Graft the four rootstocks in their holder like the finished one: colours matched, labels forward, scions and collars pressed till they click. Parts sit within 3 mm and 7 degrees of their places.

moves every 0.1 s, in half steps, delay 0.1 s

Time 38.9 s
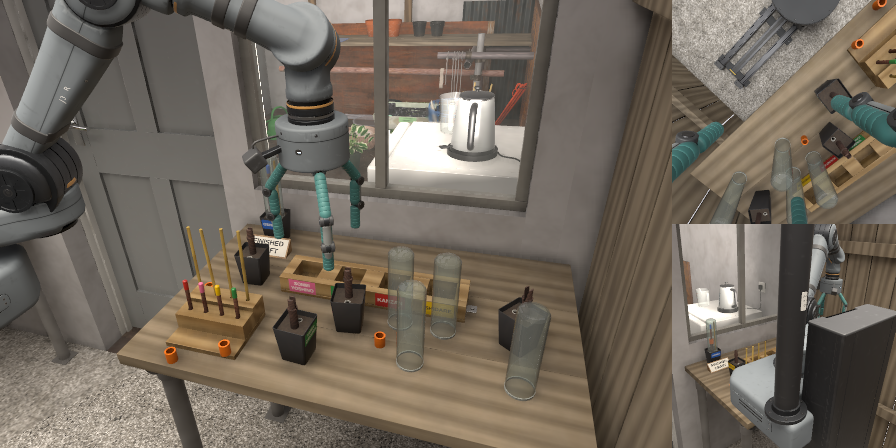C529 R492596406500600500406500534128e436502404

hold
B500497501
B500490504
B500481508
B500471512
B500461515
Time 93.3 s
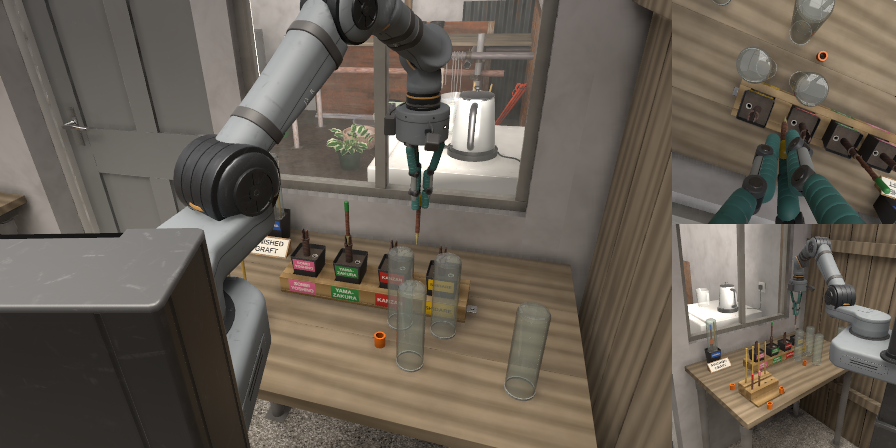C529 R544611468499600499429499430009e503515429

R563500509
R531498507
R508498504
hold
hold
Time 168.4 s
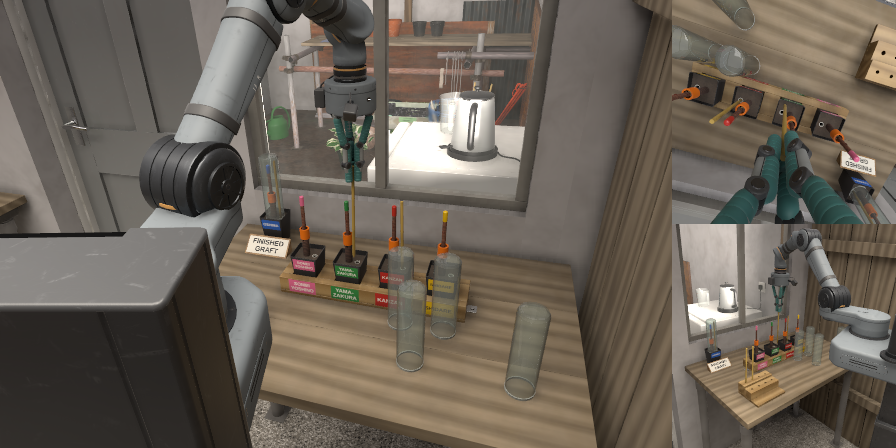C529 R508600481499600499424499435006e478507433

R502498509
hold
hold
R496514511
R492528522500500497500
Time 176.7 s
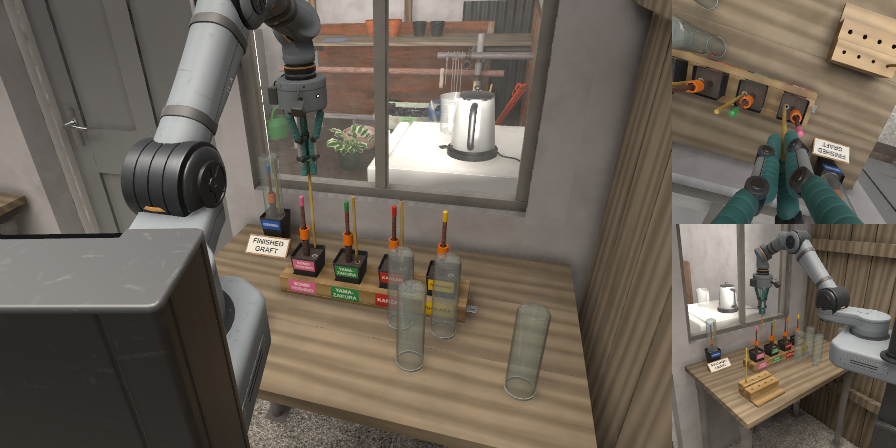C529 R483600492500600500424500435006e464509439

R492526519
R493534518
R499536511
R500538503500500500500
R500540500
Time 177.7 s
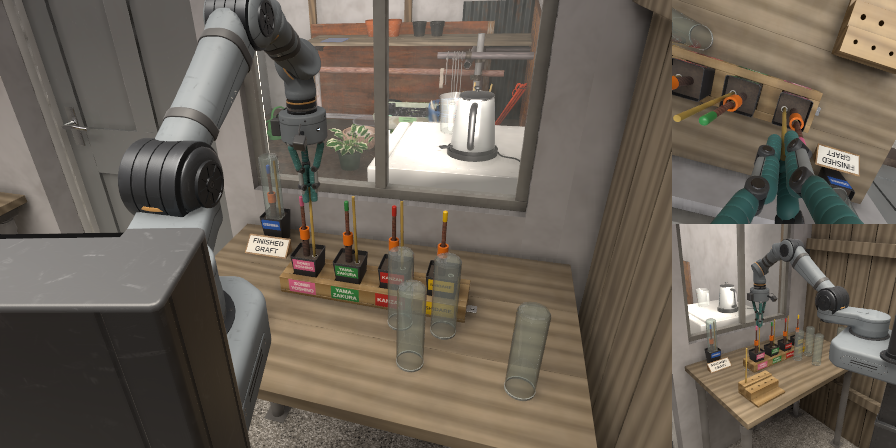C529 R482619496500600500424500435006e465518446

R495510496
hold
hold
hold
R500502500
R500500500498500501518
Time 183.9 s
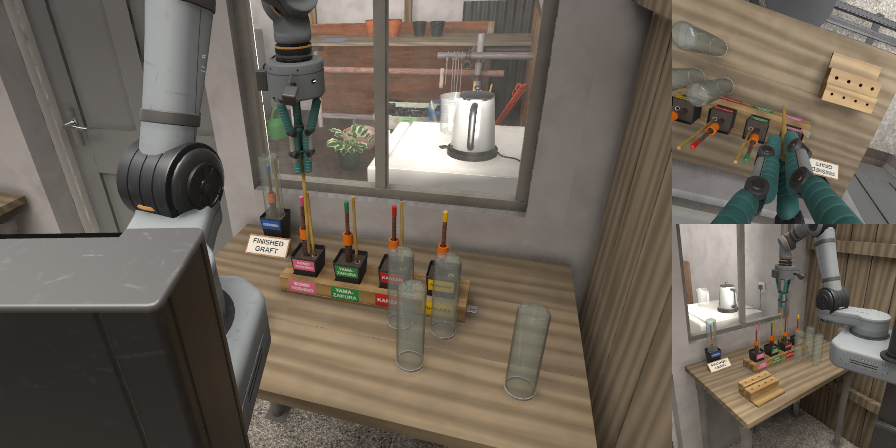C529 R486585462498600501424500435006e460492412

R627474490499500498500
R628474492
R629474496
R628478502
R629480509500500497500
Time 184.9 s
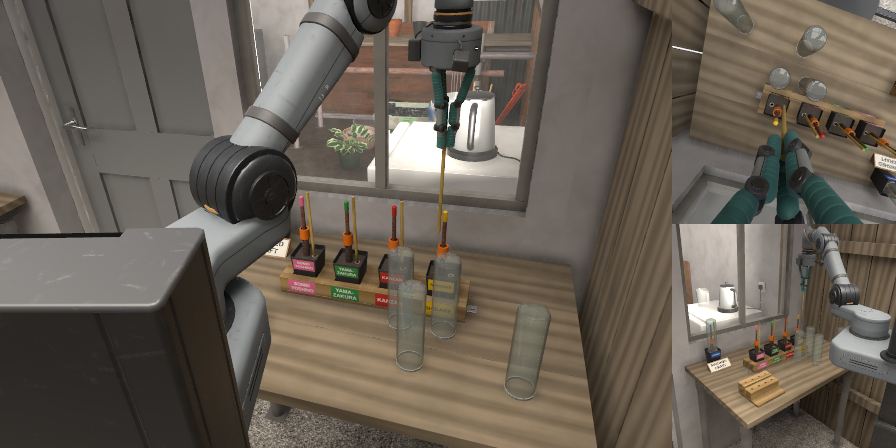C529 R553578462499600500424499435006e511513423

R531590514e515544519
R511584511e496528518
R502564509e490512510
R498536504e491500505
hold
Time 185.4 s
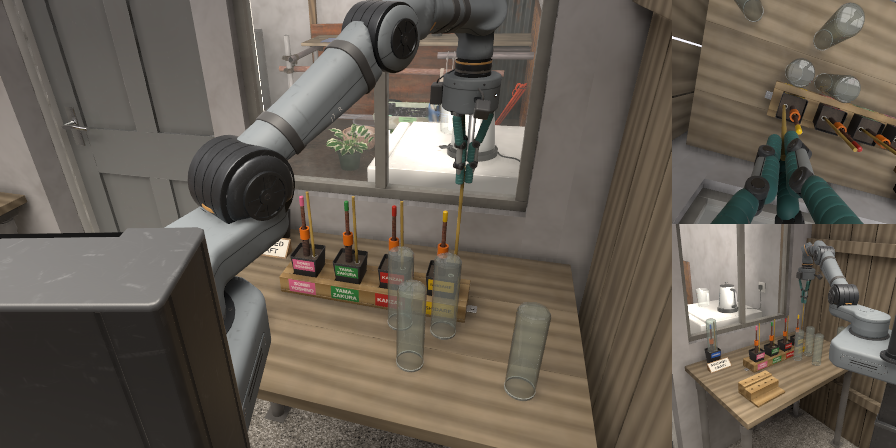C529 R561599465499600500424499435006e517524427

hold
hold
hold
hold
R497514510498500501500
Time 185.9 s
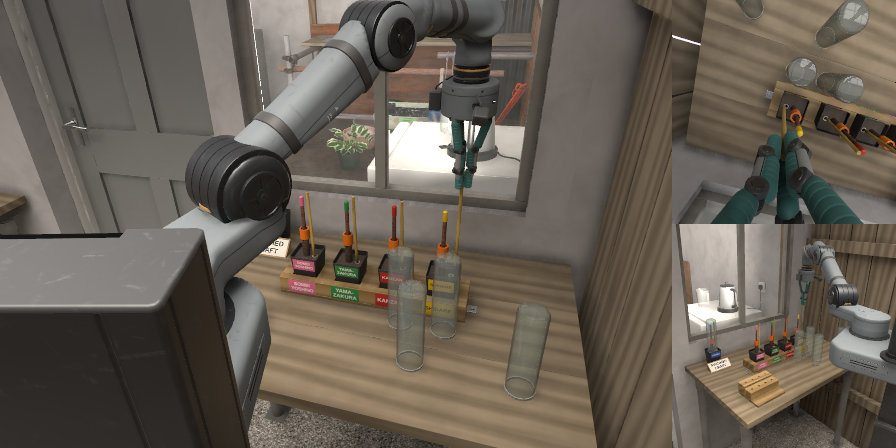C529 R561600465500600500424500435006e516524427

R495528519
R495536519
R497536512
R497538502
R500542500
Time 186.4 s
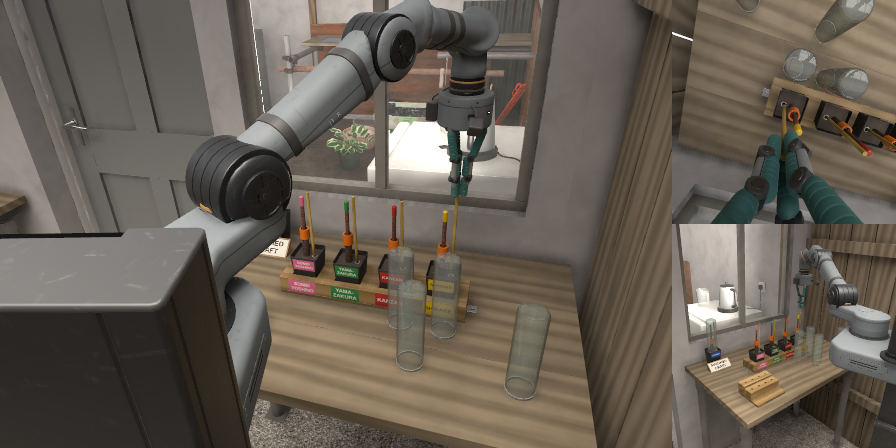C529 R560607468499600499424499435006e517529430

R500548500
R500552500
R497538500
R495522496
R495510496
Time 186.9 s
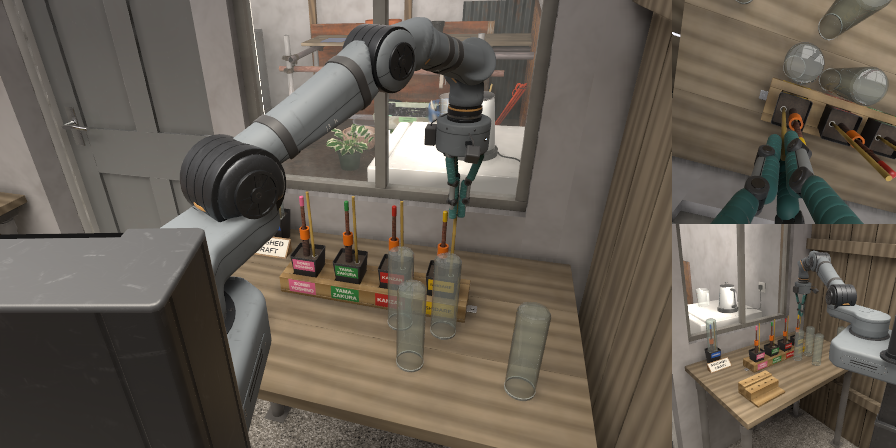C529 R560619468499600499424499435006e517532431

R493506498
R497504500
hold
hold
R499502498497500500518
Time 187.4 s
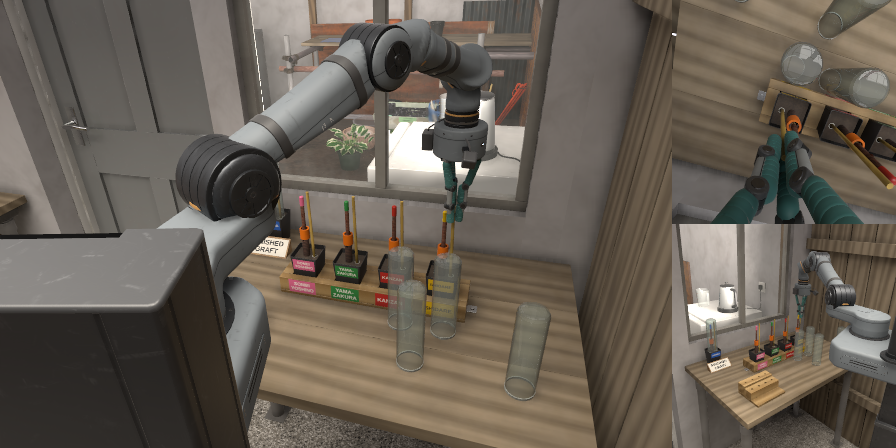C529 R559620468499600500424499435006e516532431

R499502498
hold
hold
hold
hold
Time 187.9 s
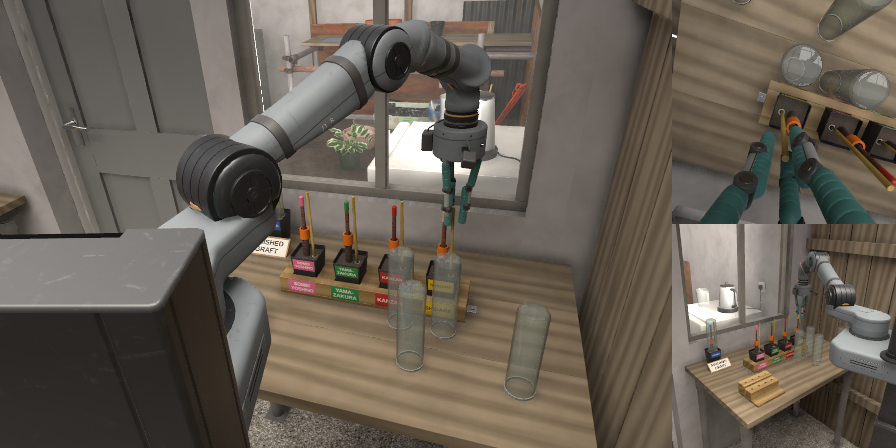C529 R559621468500600499424499435024e516532432

R500484500
R500454500
R504426495500500500540
R505414484500500500540
R510424464501500502540
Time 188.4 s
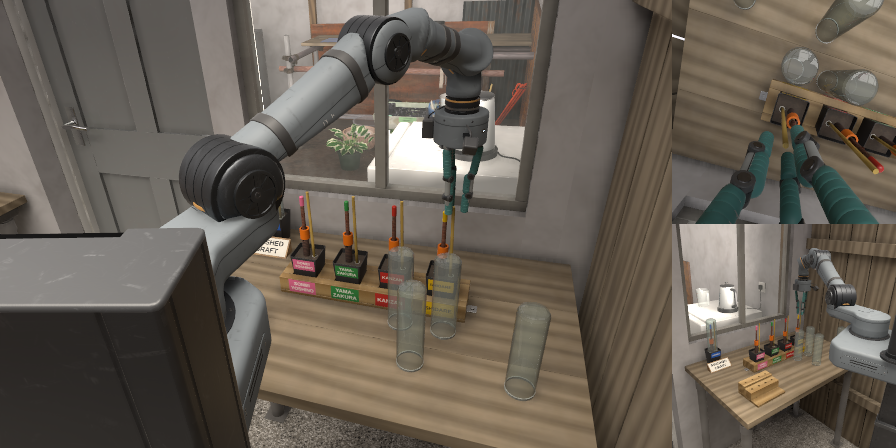C529 R559612467500600499424499435025e515528430

R517448444501500502540
R530478421500500500536
R535506405
R536528393e512484450
R537544391
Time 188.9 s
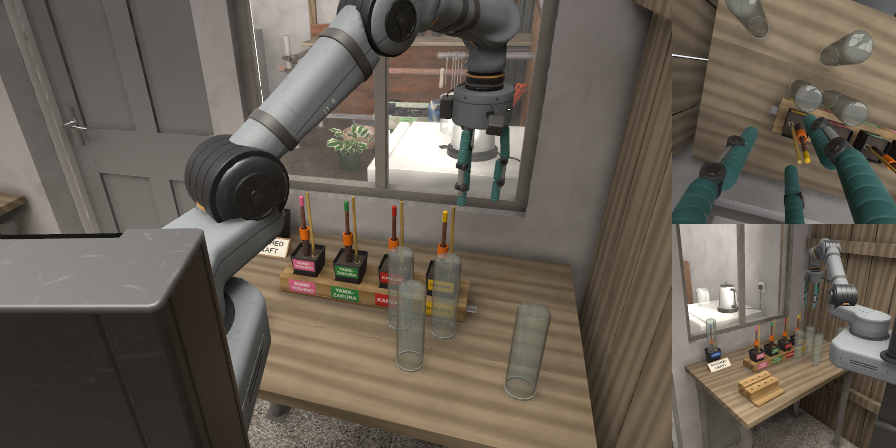C529 R565601450500600500424500435065e516517419

R537554391
R538562389
R538566392
R536566396
R531558410
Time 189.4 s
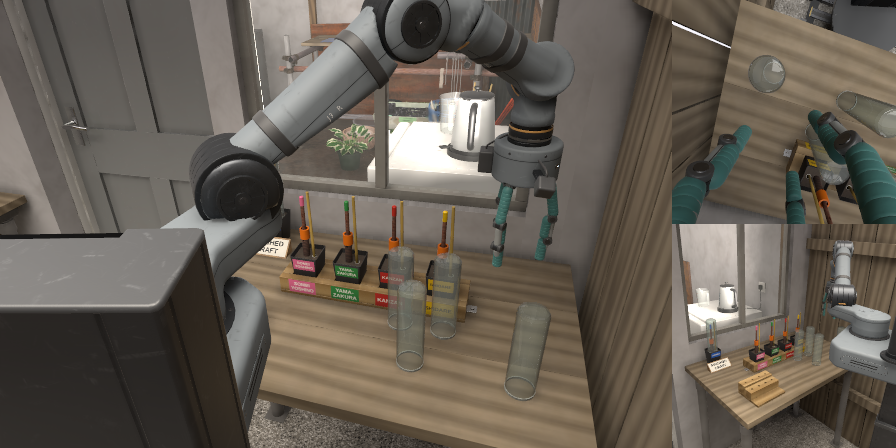C529 R575616420500600500424500435075e524518405

R524544430
R515528458
R505512484
R500502497
hold
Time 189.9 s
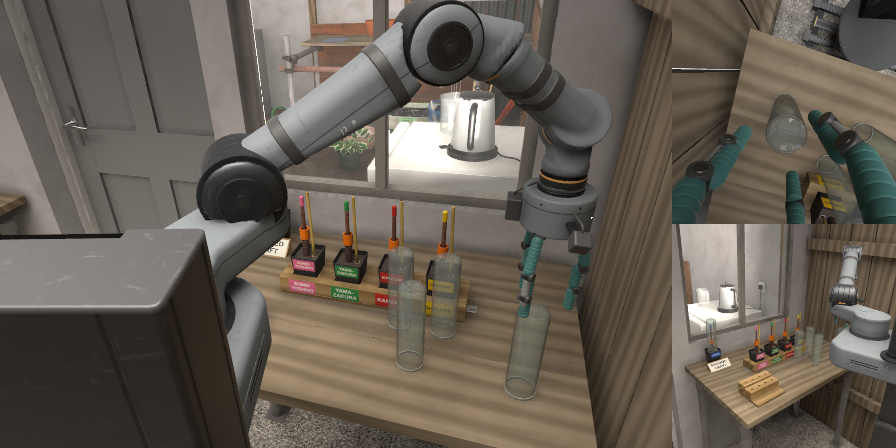C529 R580626404499600500424499435075e531522396

hold
R498516501
R496534501
R494550502
R497554502
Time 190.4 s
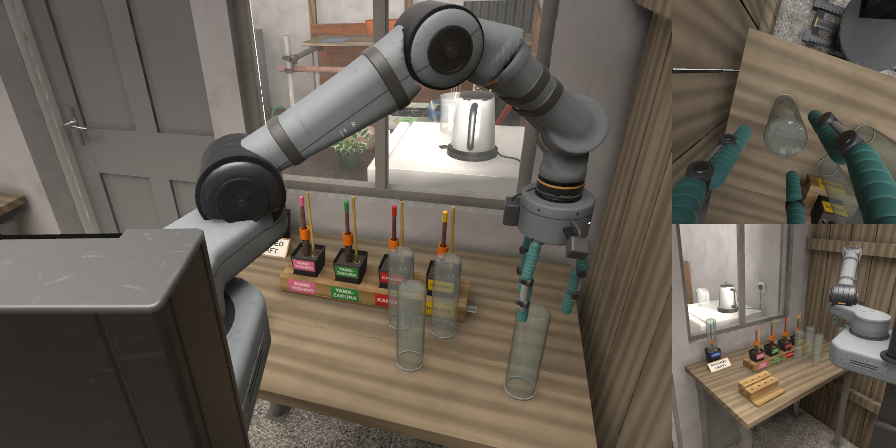C529 R580630405500600499424499435075e531524397

R500546500502500499500
R502530499502500499476
R500516500
R500506500
R500502500
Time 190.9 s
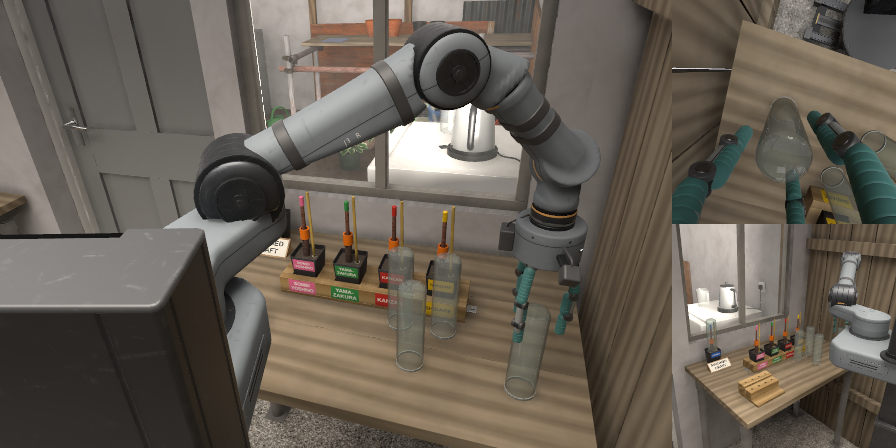C529 R580640405500600500424500435069e534530397

hold
hold
hold
hold
R500496500
R500484500e494490502
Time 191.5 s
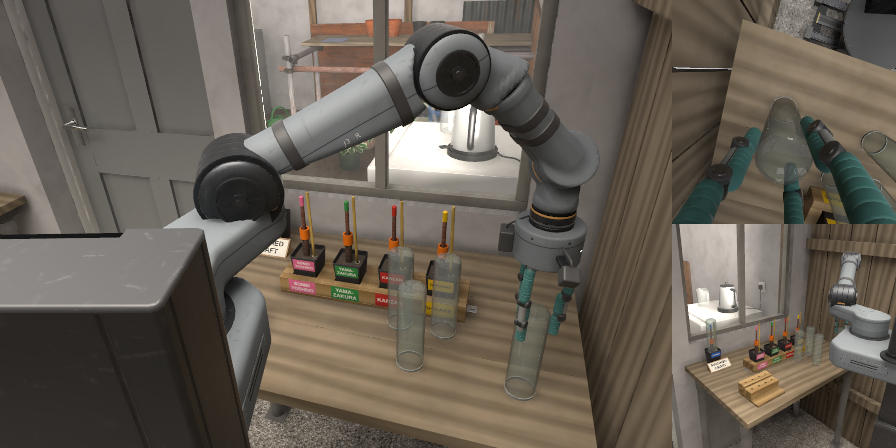C529 R579640405500600500424500435053e534530397

R500470500e497474502
R500456500e500458503
R500446500e498448501
R500440500e497444500
R500448500e497450500
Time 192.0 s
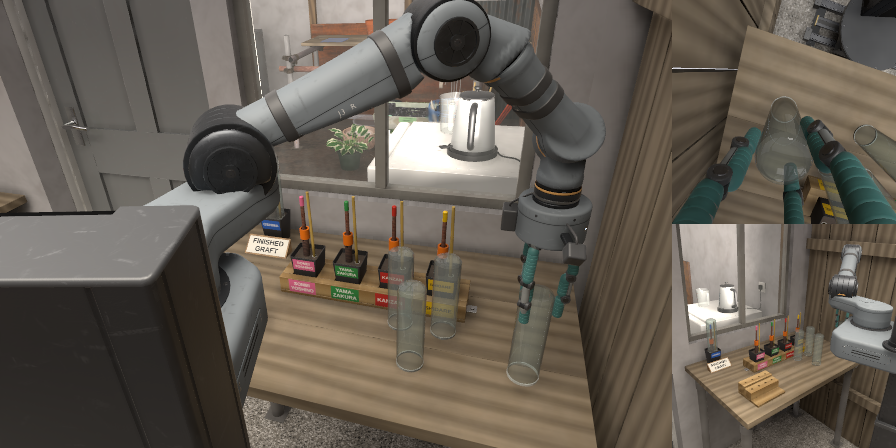C529 R580629405500600500424500435053e533521398

R500454500e500454500
R500458500e501456502
R500458500e501456502
R500466500e503462500
R500480500e503478500
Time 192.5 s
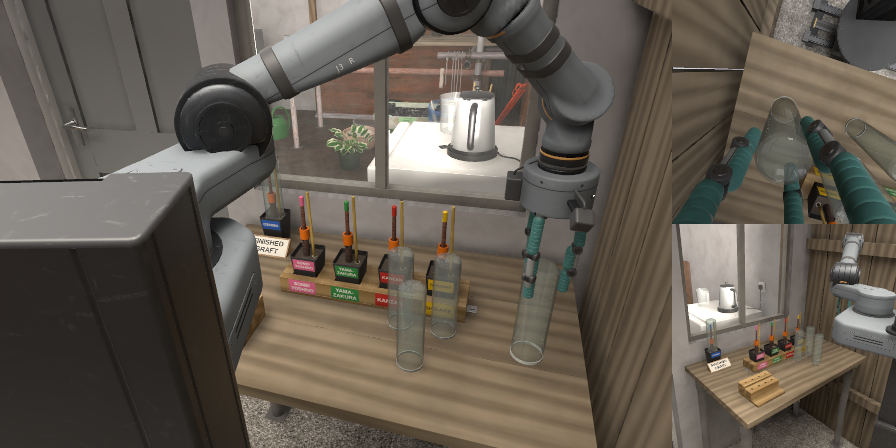C529 R580617405500600500424500435053e533508398

Re500494500
hold
hold
hold
R500468503
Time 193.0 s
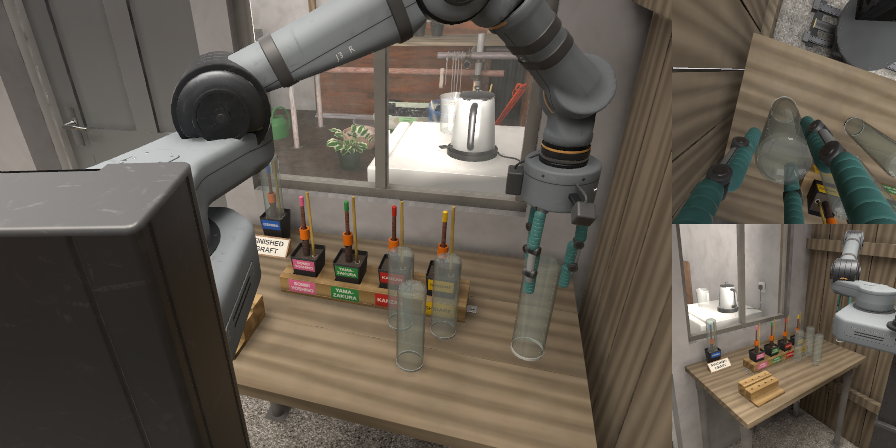C529 R580615405500600500424500435053e533506398

R498436507
R494412515
R488402527
R483402546
R478410563
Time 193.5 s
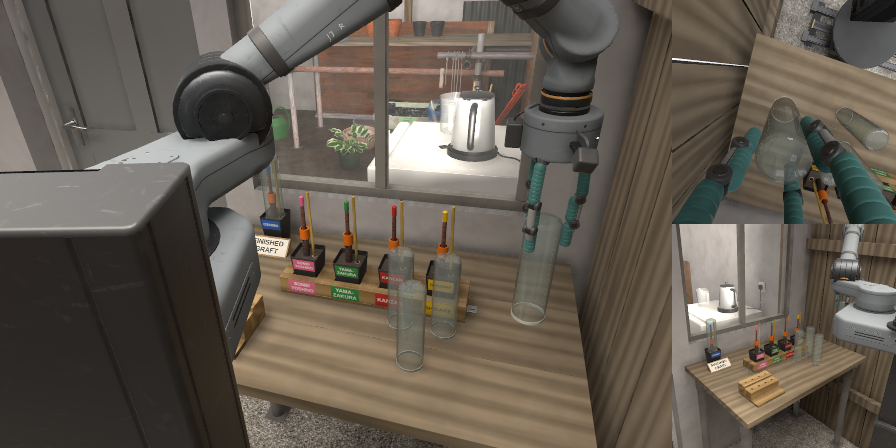C529 R578595409501600500424500435053e527495398

R472422578
R467432591
R463444602
R461454609
R457466614
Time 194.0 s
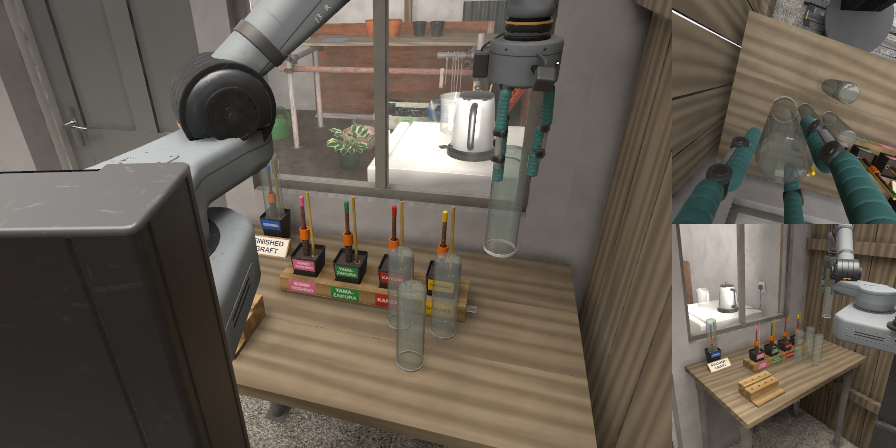C529 R570577432500600500424500435053e518488408

R458474619
R458480619
R459486613
R467492589
R479494562502502499500
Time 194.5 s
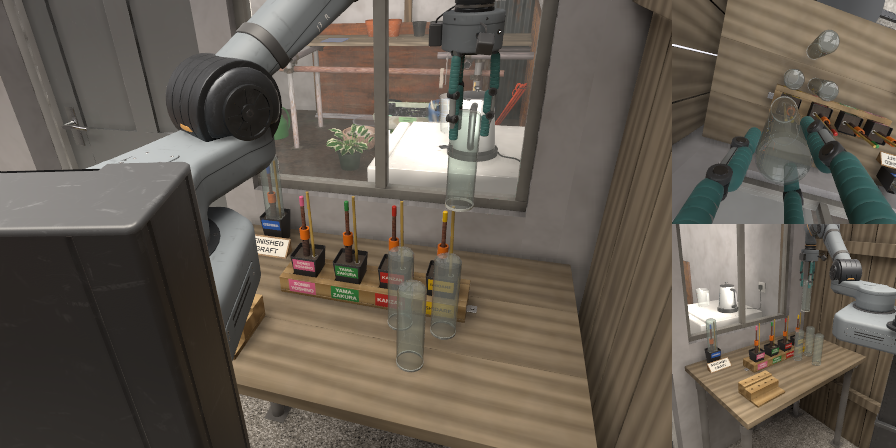C529 R558571463500600499424499435053e514493424

R490496530
hold
hold
hold
hold
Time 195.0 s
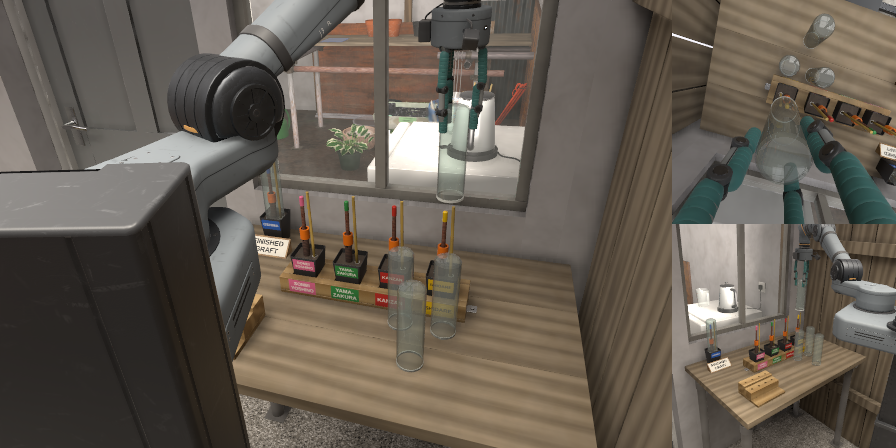C529 R556570469501600500424500435053e513497429

R500520500
R500542500
R500566500
R498584501e494530515
R498596501
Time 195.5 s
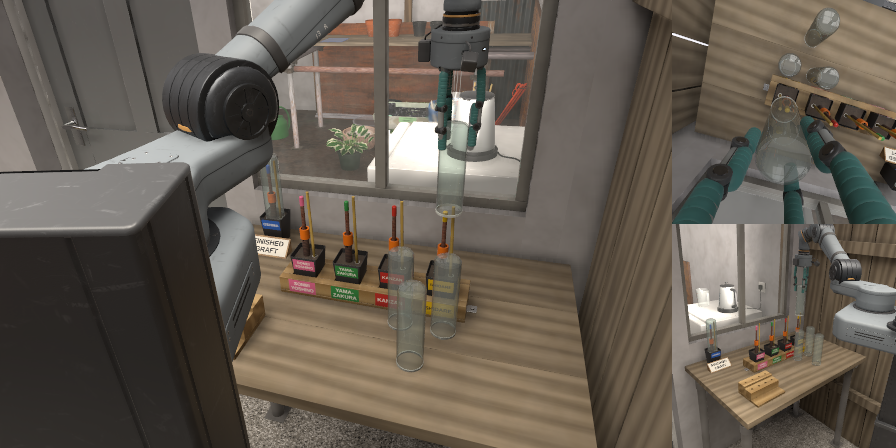C529 R556581469500600500424500435053e513499430

R497600502
R498600501500500500500
R500598500
R500588500
R498572501
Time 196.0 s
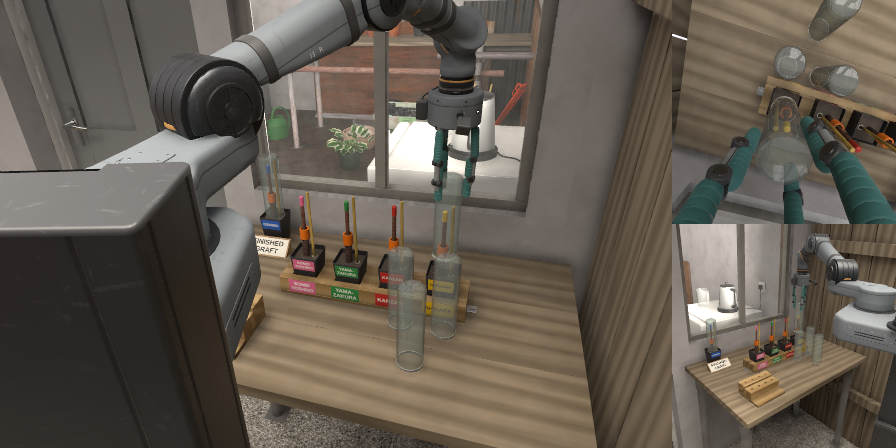C529 R556608469500600499424499435053e514511434

R498552501
R500534500
R502520499
R500508500
hold
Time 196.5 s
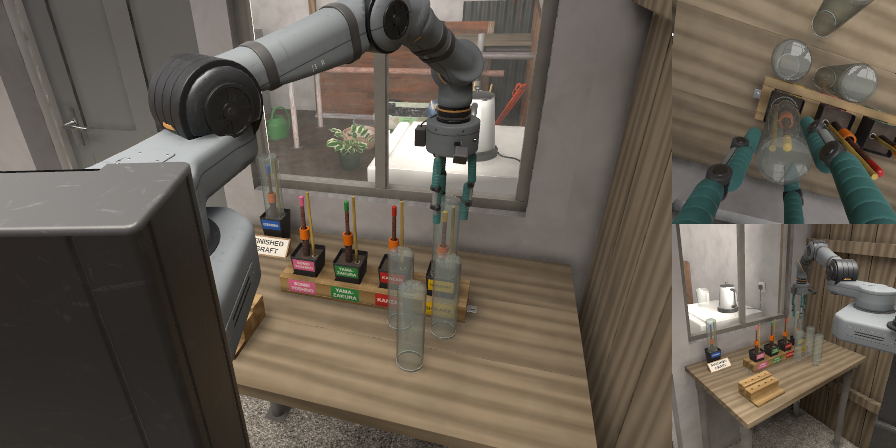C529 R556619469500600500424500435053e515519435

hold
R500500500500500500517
hold
hold
hold
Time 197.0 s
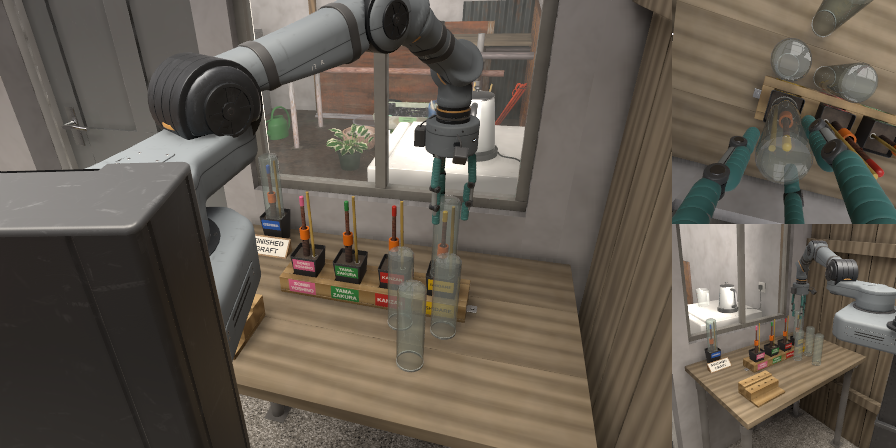C529 R556619469500600500424500435060e515519435

hold
hold
R500488500
R500464500
R499442496500498500505
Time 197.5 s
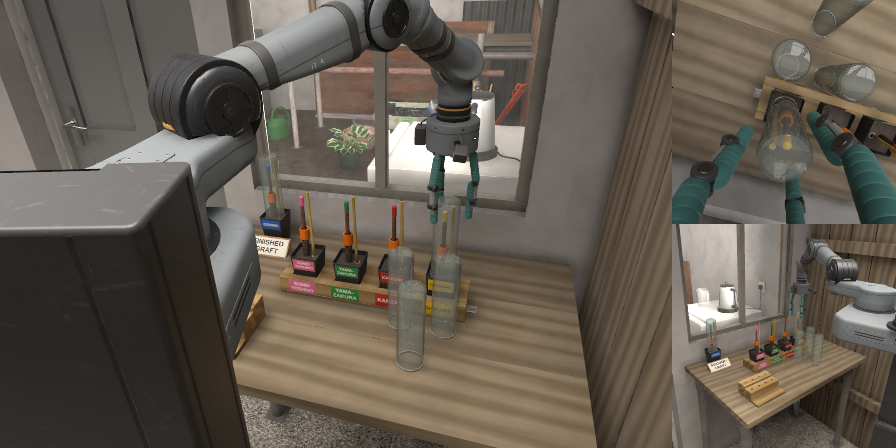C529 R556617469500600500424500435070e515518435

R499430488
R497436470500496500500
R493450445500492500500
R489474430498488501500
R488494426498488501500e485464464
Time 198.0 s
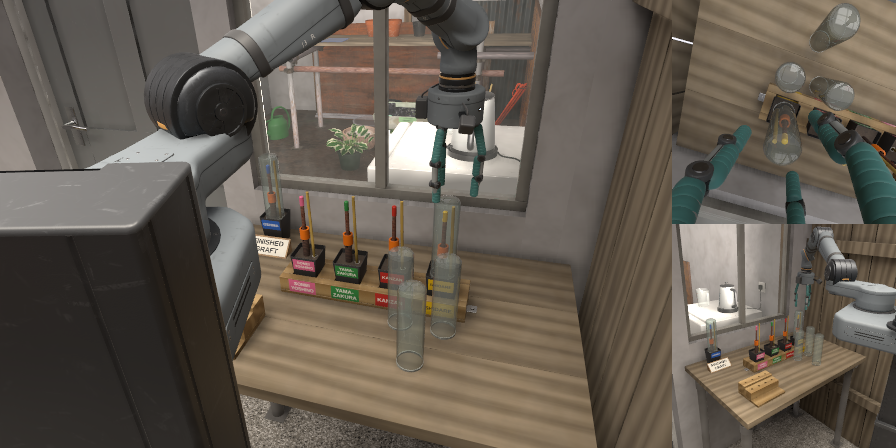C529 R555601461501600501427501432075e512504430

R490520432498490501500
R491548446498490501500
R496574465
R499596483
R499592493
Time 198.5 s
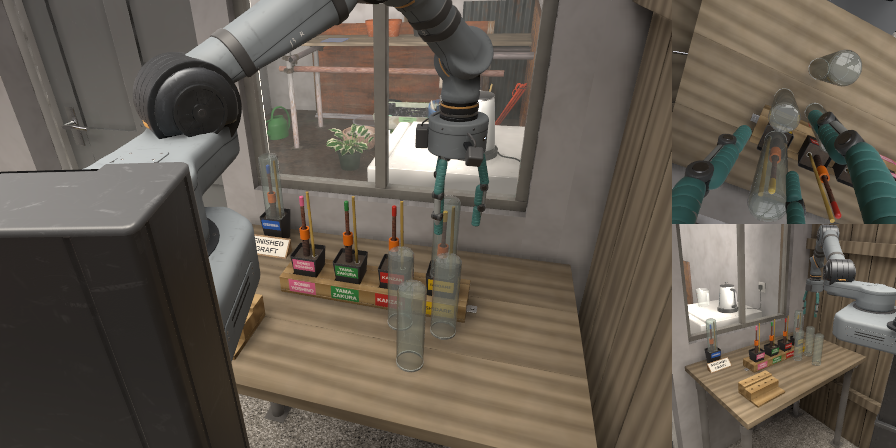C529 R552613447500600500433500426075e511501423

R499568498500498500500
R500538500
R500516500
hold
hold
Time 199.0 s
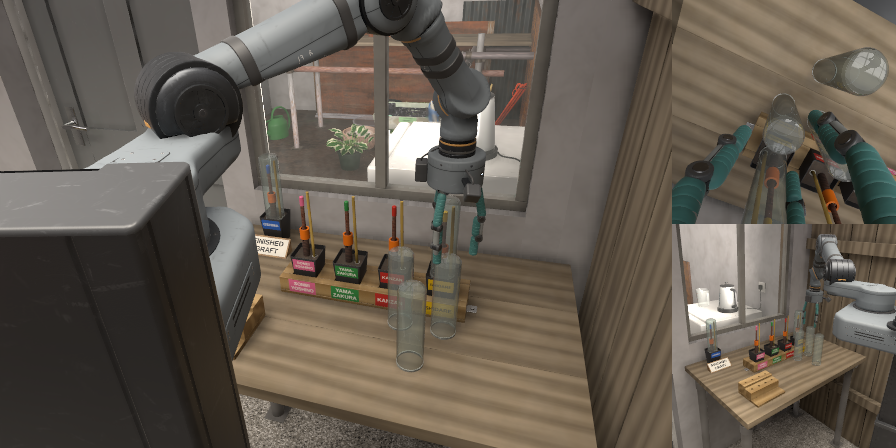C529 R552626446500600500433500425075e515511425

R500516503
R500534503
R500550503
R501554502
R500546500
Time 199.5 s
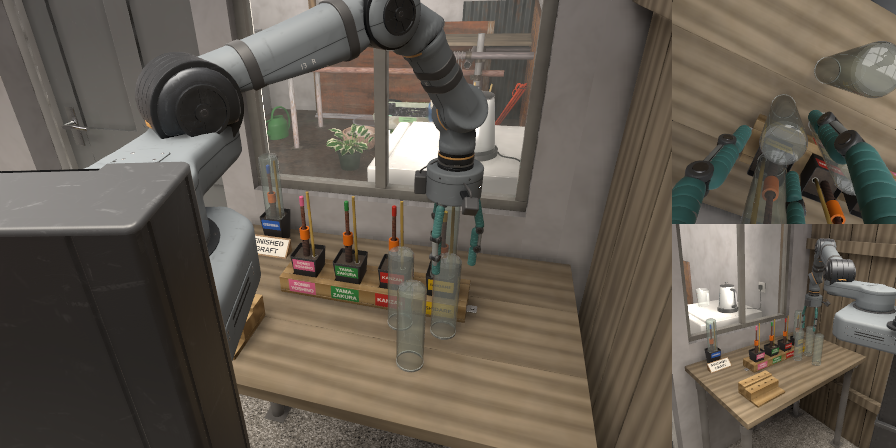C529 R552634447499600500433499425075e517516426

R500530500502500499476
R500516500
hold
R500502500
hold
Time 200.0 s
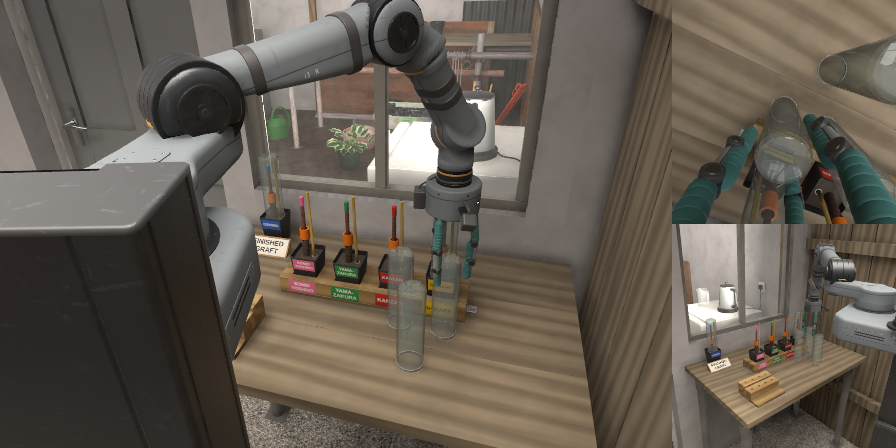C529 R552640447500600500433500425057e518522427

hold
hold
hold
R500468500
R500432500
R500398500
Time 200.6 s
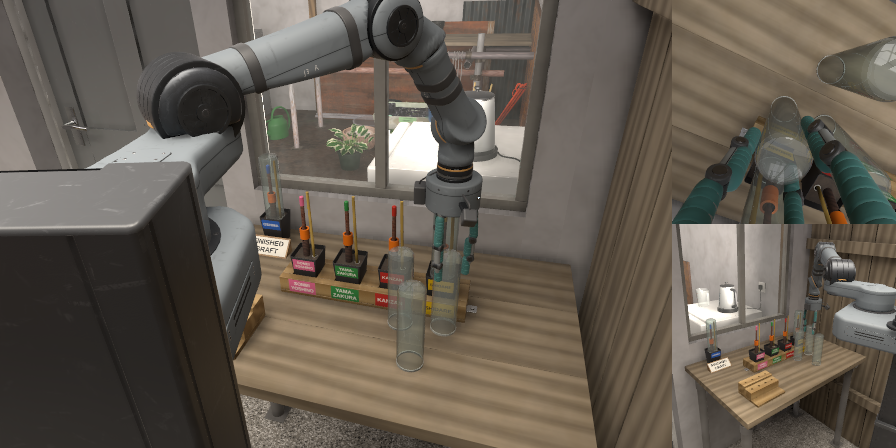C529 R552636447500600501433501425054e518520426

R499378498e471420485
R500370500
R496372501498502501500
R492374506
R485378514498502501500
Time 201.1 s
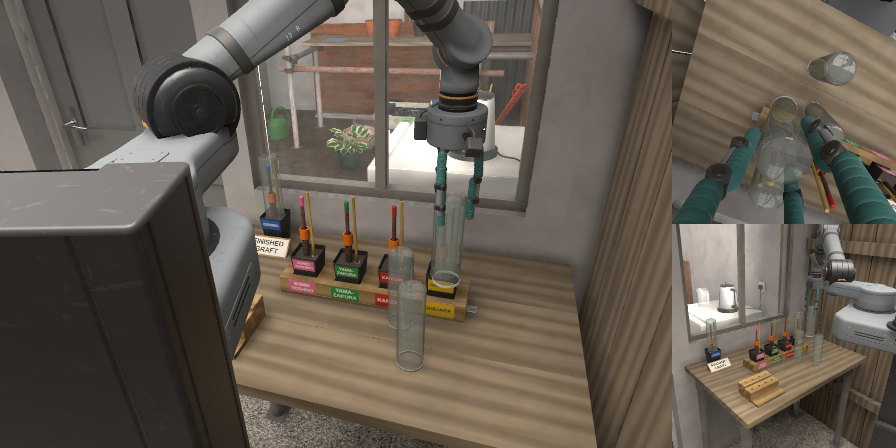C529 R552603447501600501433501426054e510498422

R472388526498504501500
R461398541498506501500
R453416560498506501500
R449436575498508501500
R446454593498510501500
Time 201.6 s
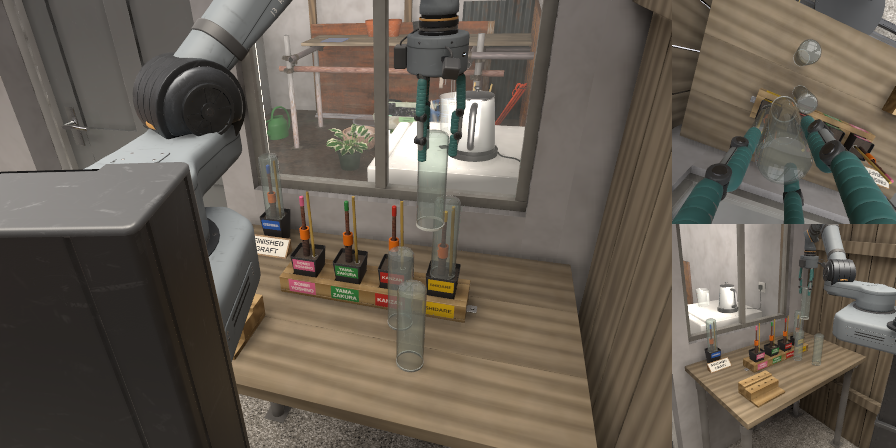C529 R542576458500600500430500429054e499485422

R445470599500510500500
R452484585500510500500
R465492560501508502500
R483498531
R496500508
